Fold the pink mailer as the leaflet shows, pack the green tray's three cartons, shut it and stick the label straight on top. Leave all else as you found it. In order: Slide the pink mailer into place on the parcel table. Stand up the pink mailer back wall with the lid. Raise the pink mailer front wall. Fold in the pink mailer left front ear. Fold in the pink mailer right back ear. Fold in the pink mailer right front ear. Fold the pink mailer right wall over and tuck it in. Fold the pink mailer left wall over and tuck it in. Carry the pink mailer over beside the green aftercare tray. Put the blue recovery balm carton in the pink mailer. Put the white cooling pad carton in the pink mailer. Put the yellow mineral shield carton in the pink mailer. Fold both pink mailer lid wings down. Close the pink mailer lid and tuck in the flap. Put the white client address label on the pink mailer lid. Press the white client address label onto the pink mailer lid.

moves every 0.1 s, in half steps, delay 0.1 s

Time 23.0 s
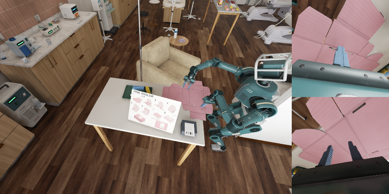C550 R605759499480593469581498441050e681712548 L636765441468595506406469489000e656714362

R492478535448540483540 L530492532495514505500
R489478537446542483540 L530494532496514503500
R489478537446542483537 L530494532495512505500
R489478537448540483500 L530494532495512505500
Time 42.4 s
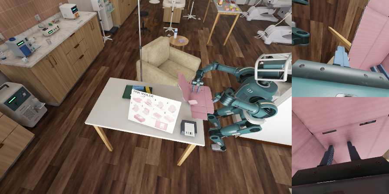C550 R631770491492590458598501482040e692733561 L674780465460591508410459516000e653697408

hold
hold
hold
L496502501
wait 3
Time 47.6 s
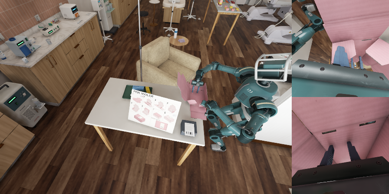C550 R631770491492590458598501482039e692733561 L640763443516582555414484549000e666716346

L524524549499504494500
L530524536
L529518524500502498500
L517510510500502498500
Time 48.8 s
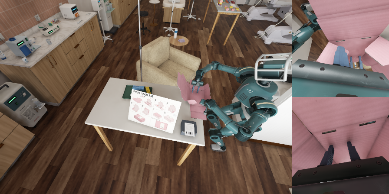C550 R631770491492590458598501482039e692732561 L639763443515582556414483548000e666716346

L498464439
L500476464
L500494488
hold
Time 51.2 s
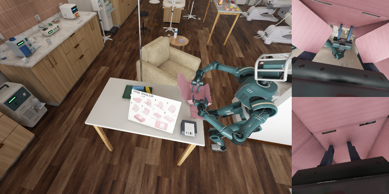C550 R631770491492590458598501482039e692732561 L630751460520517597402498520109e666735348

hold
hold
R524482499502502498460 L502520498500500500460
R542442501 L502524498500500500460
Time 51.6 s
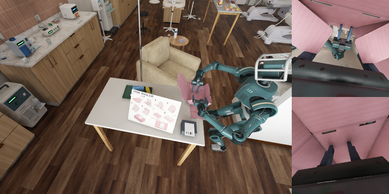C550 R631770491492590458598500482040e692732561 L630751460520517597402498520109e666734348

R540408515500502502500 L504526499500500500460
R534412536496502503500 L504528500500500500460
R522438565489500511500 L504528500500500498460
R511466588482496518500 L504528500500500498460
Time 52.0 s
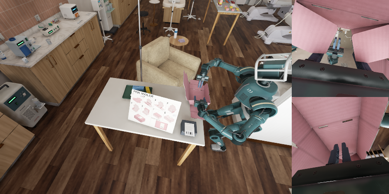C550 R640752497489589456598503480005e698726567 L630752459519518597402498520073e666735348

R504486599477494521500 L504530500500500498467
R499494603475496525500 L504532500
R487502601475496525500 L502530500500500496500
R470508593477496525500 L500528500499500494500
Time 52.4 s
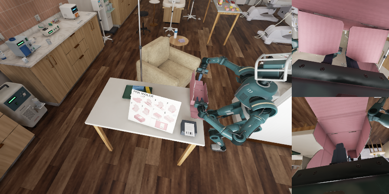C550 R641749519475577442597517481000e718728579 L631755459519517597402497520032e667736348

R439520565483498524500 L500528500
R410532539487502521500
R395538521490502519500
R400536514492502517500
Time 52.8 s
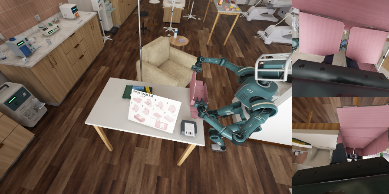C550 R627753532463564433592531479000e721733579 L631755459519518597402498520031e667736348

R437524506
R476510499
hold
hold
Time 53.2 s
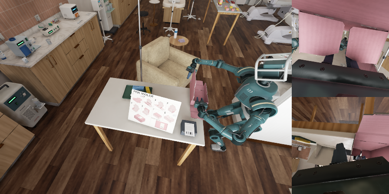C550 R616757534458560431590536477000e712737574 L631755459519518597402498520031e667736348

R498502500500500500500
R498502500
R495508489
R493516473e496502498
R491522461500500500500e495504495
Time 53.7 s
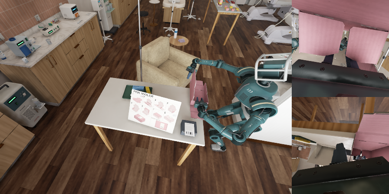C550 R616757533458560431590537477000e712737574 L631755459519518597402498520031e667736348

R491522459
R505518460502500502500
R533510462504500502500
R550506468515504512500
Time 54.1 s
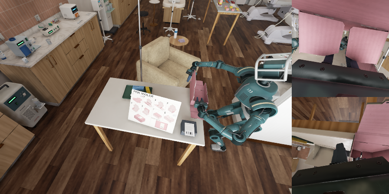C550 R616761524458559432590538477000e712739574 L631755459519518597402498520031e667736348

R554506470533506526500
R546508469544498536500
R534510468549486540500
R524512471552476539500
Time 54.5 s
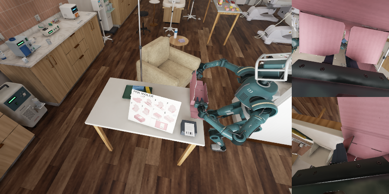C550 R627760518445564446581557486000e723735580 L631755459519518597402499520030e667736348

R520510470552470539500
R510502469548462536500
R504500466545454530500
R497502459541448525500
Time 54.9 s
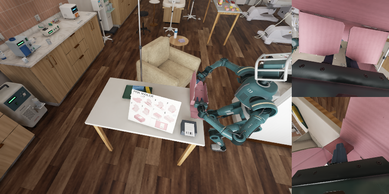C550 R631761512436565458559576527000e725734580 L631755459519518596402499520031e667736348

R491502457538444521500
R481502457532450514500
R469502458523462509500
R462502465514476504500e449496475
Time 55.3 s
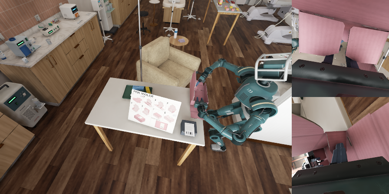C550 R630761503443568453528569566000e716734577 L631755459519518596402499520031e667736348

R463502475
R471502486500498500500
hold
R509502509
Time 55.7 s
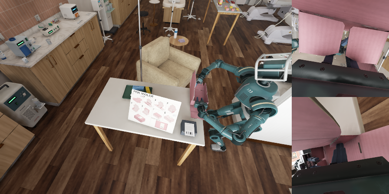C550 R623762497447569451519566573000e707734572 L631755459519518597402498520031e667736348

R539502529
R546502550
R534502563
R526504564497502492500
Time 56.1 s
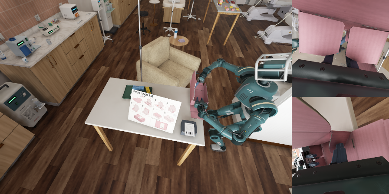C550 R629761502447569451519566573000e715733577 L631755459519518597402498520031e667736348

R524504553492504481500
R523502539488508470500
R526502532483512462500
R529502528481512457500
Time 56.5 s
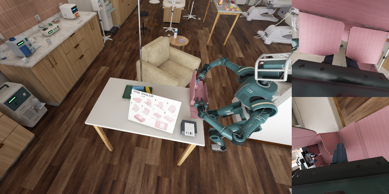C550 R636761514454573449530567568000e724731581 L631755459519518597402498520031e667736348

R531500526481512455500
R533500524481514455500
R535500525481514455500
R548500522485510462500
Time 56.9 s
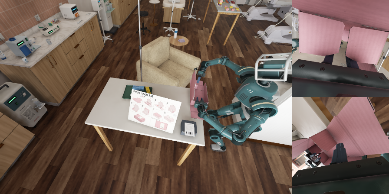C550 R643761520473576441558562554000e726730581 L631755459519518597402498520031e667736348

R568500519488508470500
R583502510492506481500
R593502500495502491500
R579502482
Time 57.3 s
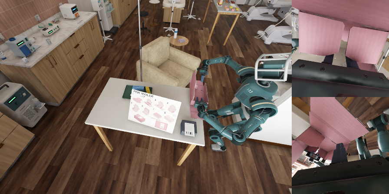C550 R658761524486575435574552543000e735727584 L631755459519518597402498520031e667736348

R554506458
R528506457
R507504479
R499502496
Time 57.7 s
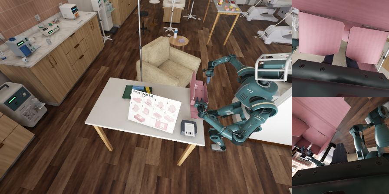C550 R671761517486574435574552543000e745724585 L631755459519518597402498520031e667736348

hold
hold
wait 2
R494504501
hold
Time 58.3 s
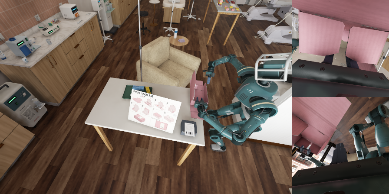C550 R671761516487574434574551543000e745724585 L631755459519518597402498520031e667736348

hold
hold
R486502480
R474502463
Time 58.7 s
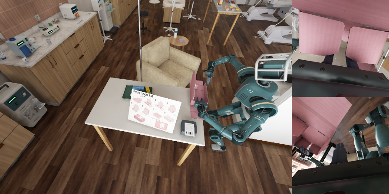C550 R670762517487574434574552543000e745725585 L631755459519518597402498520031e667736348

R455500474e446512493
R438500496
R432502500
R433502492
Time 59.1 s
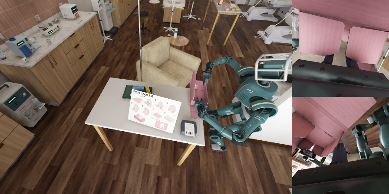C550 R662762512487574434574551543000e734728584 L631755459519518597402498520031e667736348

R438502478500498498500
R446502463500496496500
R464502447501496494500
R481502439501496494500
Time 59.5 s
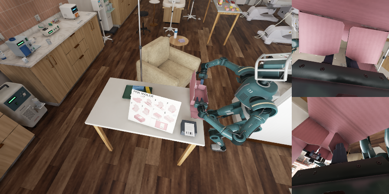C550 R649762507490574434574550545000e719731579 L631755459519518597402498519031e667736348

R499502441499496496500
R512500449499496496500
R521502458499496496500e489496495
R524502469
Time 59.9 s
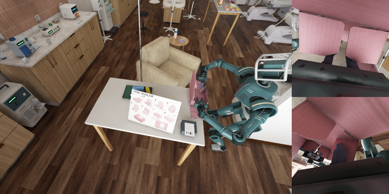C550 R648762495495574433575547547000e711733575 L631755459519518597402498519031e667736348

R514502482
R500502498
R479502526500502500500
R463502554501504504500
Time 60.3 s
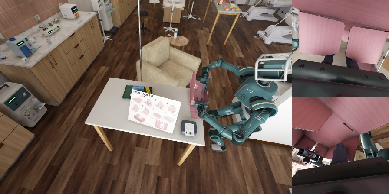C550 R652762491496574433574547548000e710732575 L631755459519518597402498520031e667736348

R473502567501506506500
R491502575501506506500
R508498584500504504500
R517494591501502504500
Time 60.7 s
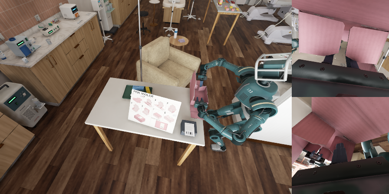C550 R647762504490574434574550545000e716732578 L631755459519518597402498520031e667736348

R516494595509496511500
R510498598516488520500
R503502591521482527500
R496506584524480531500
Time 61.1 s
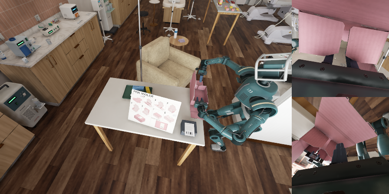C550 R651760525485577438568554550000e729729582 L631755459519518597402498520031e667736348

R494508580526480533500
R492508580526478533500
R492506580526478533500
R493506572524480531500
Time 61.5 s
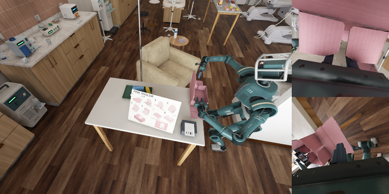C550 R651761543473583450544556570000e738726584 L631755459519518597402498520031e667736348

R495504544516488520500
hold
R498502502
hold
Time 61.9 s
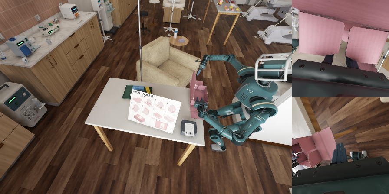C550 R650762554465584458529553580000e743725585 L631755459519518597402498520031e667736348

R498510500500500500540
R496548498500500500540
R496586498500500498540
R497588494500500500540
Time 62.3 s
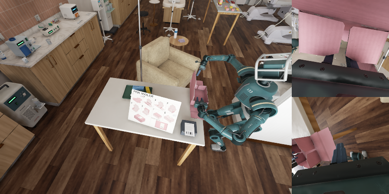C550 R650766554465584458528552580000e743725585 L631755459519518597402498520031e667736348

R496570485500500500540
R494538471500500500540e488506499
R491512463500500500540e484502498
R493484475500502500533e490498499
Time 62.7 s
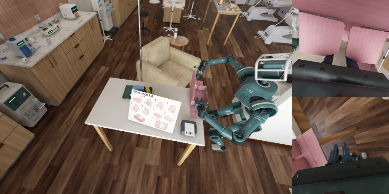C550 R649781550465584458528552580017e742728584 L631755459519518597402498520031e667736348

R497466490e500490502
R497450496498500500500
R494440487496500500500
R493432475492500497500
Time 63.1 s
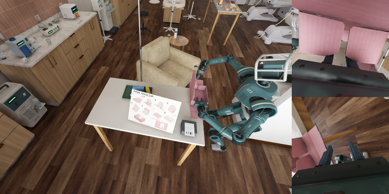C550 R649774547464583458529553580049e741727585 L631755459519518597402498520031e667737348

R490426467487498494500
R488426454481496492500
R487428444477494489500
R486440434474492485500
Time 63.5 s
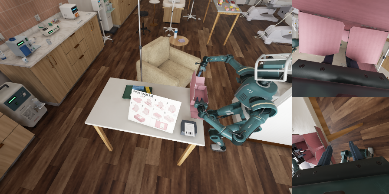C550 R647758540468580450530559575050e737725584 L631755459519518597402498519031e667737348

R483452423472490484500
R484470419473492487500
R484484421475492487500
R485500426477496491500
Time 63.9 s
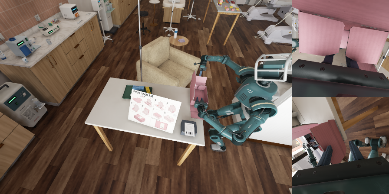C550 R645747524480571433532570564050e725727581 L631755459519518597402498519031e667737348

R484514436478500495500
R483520445482500498500
R477524457488500500500
R476526465494502501500
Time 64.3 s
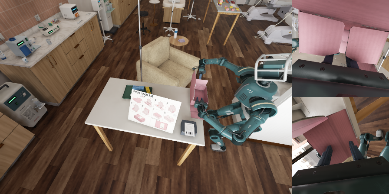C550 R642748510484560422534578553050e718732578 L631755459519518597402498520031e667737348

R477524473500502500500
R482522482516498500500
R487522488532498500500e473476491
R491520493538500503500
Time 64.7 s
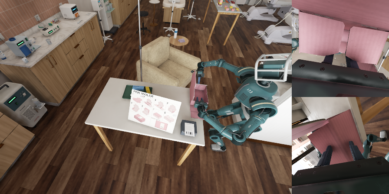C550 R638752504484561422533578554050e713734576 L631755459519518597402498520031e667737348

R493516495540500505500
R490516497537502509500
R490516497537504511500
R488518499537506513500
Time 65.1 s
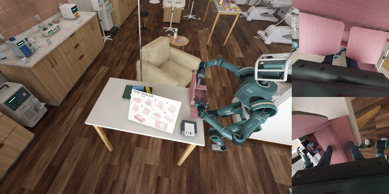C550 R636755502481579441530562573050e708728574 L631755459519518597402498520031e667736348

R486516500534506516500
R486516502534504518500
R488516502534502518500
R486516502532502518500
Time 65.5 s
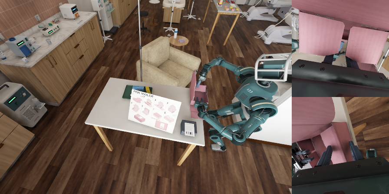C550 R635758502469588464527545585050e704725572 L631755459519518597402498520031e667736348

R486516502532502518500
R486518502534502516500
R486518502534500514500
R486518502534498514500
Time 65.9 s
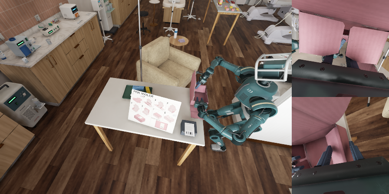C550 R632761502456589486524526594050e700723569 L631755459519518597402498520031e667736348

R488518502535498512500
R490516503529498510500
R492512503521498507500
R494508503512498503500
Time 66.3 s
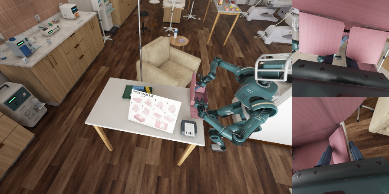C550 R630764502448585507520505598050e694721564 L631755459519518597402498520031e667736348

hold
hold
hold
R497504506500502500460
R497504512500502500460
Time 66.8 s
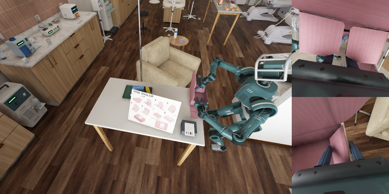C550 R630764502446584510519500598050e693721563 L631755459519518597402498520031e667736348

R498502516500500498460
R500502518500500498462
R500500518
R500502520
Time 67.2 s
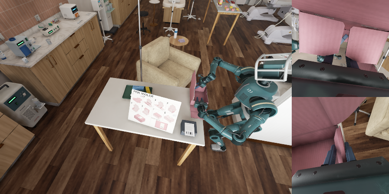C550 R630764504446584510519501598025e695721565 L631755459519518597402498520031e667736348

hold
hold
hold
R498506504
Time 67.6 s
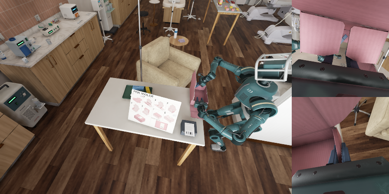C550 R630764506446584509519501598009e696721566 L631755459519518596402499520031e667736348

R498508504502500500497
R498514504
R498522504
R498530504502502498506
R498536504
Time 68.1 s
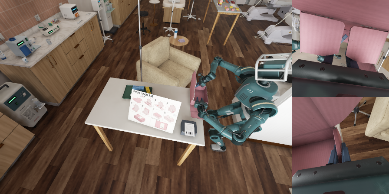C550 R630764506445583510519501598009e696721566 L631755459519518596402498520031e667736348

R498534504
R500534504
R500530504
hold
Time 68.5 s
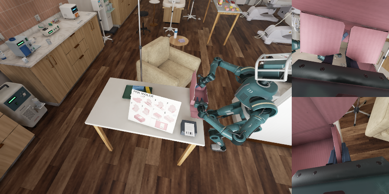C550 R630767506445583510519501598010e696723566 L631755459519518596402499520031e667736348

hold
R498518504 L500502500
R498514504 L500484500
L498480498
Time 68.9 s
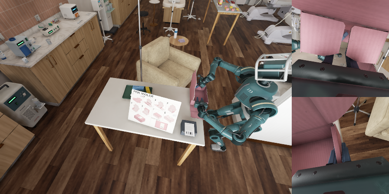C550 R630768506446584510519500598009e696723566 L631755459519518596402499520032e667736348

L496482487500500502500
L490486448493502507500
L487488410486504514500
L487494394481506524500e538460452
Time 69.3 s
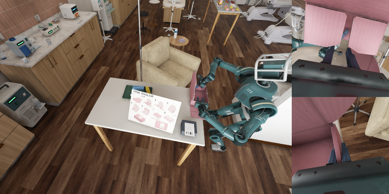C550 R630768506446584510519500598009e696723566 L630751454520521596402498520034e668733345

L493498398475508535500e540456455
Re498498498 L498506417472512545500
L504514432471516555500
L507518442473518557500
